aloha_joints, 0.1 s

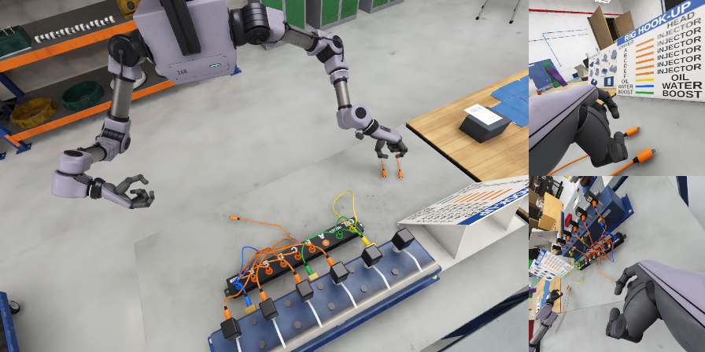R joints 20 31 108 92 -100 69, 455 -200 273, -48 86 -18, 67 23 -71, 12, tips 16 27 108, 23 65 109, 5 43 74, -11 40 66, -27 38 59. L joints -33 56 92 -19 -46 127, 370 663 80, 40 18 -90, -32 -89 -32, 12, tips 16 -27 108, 23 -66 109, 5 -44 74, -11 -40 66, -27 -38 59. Torso joints 500. Base. Camera 976 189 893, -61 -3 -79, 12 98 -13
[-0.583, 0.985, 1.604, -0.340, -0.802, 2.208, 0.13, 0.016, -0.027, 0.108, 0.023, -0.066, 0.109, 0.005, -0.044, 0.074, -0.011, -0.040, 0.066, -0.027, -0.038, 0.059, 0.351, 0.548, 1.877, 1.599, -1.750, 1.203, 0.13, 0.016, 0.027, 0.108, 0.023, 0.065, 0.109, 0.005, 0.043, 0.074, -0.011, 0.040, 0.066, -0.027, 0.038, 0.059, 0.500, 0.000, 0.000, 0.000]

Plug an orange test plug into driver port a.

[-0.574, 0.962, 1.616, -0.163, -0.777, 2.287, 0.13, 0.016, -0.027, 0.108, 0.023, -0.066, 0.109, 0.005, -0.044, 0.074, -0.011, -0.040, 0.066, -0.027, -0.038, 0.059, 0.351, 0.548, 1.877, 1.599, -1.750, 1.203, 0.13, 0.015, 0.027, 0.108, 0.023, 0.065, 0.109, 0.005, 0.043, 0.074, -0.011, 0.040, 0.067, -0.027, 0.038, 0.060, 0.500, 0.000, 0.000, 0.000]
